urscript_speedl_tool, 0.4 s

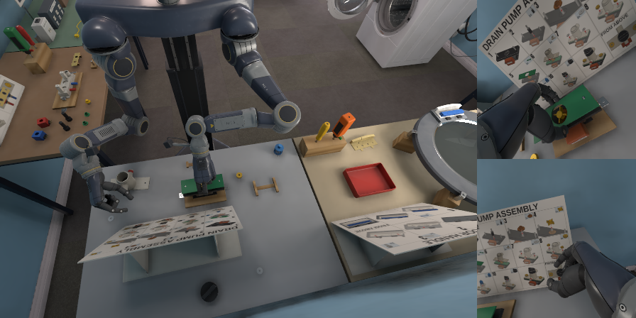R -357 712 236, 72 68 -13, -17 0 -98, 15, tips 16 26 124, 15 68 125, 7 43 74, -10 40 66, -21 39 59. L -118 775 341, 0 100 -1, -20 1 98, 51, tips 15 -14 124, 23 -80 125, 6 -80 125, -10 -42 56, -22 -41 51. Base. Camera 863, 3 86 50, 100 -3 0

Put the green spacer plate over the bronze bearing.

speedl(in_tool([0.000, 0.000, 0.000, 0.00, 0.00, 0.00]), a=5) # right
rq_move(216) # right
set_thumb([0.000, 0.000, 0.000]) # right
set_index([0.000, 0.000, 0.000]) # right
set_middle([0.000, 0.000, 0.000]) # right
set_ring([0.000, 0.000, 0.000]) # right
set_little([0.000, 0.000, 0.000]) # right
speedl(in_tool([0.000, 0.001, 0.044, 0.00, 0.00, 0.00]), a=5) # left
rq_move(158) # left
set_thumb([0.000, 0.000, 0.000]) # left
set_index([0.000, 0.000, 0.000]) # left
set_middle([0.000, 0.000, 0.000]) # left
set_ring([0.000, 0.000, 0.000]) # left
set_little([0.000, 0.000, 0.000]) # left
set_base([0.000, 0.000, 0.000])
